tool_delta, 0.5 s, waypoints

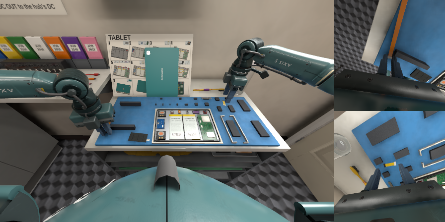R 289 334 424, 1 100 1, -21 1 -98, 51. L -231 360 239, 0 100 0, 98 0 22, 12. Base. Head 0 46. Camera 388, 0 72 70, 100 0 0

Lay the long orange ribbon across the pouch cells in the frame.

R500500500 L500501465500500500496 B500500500
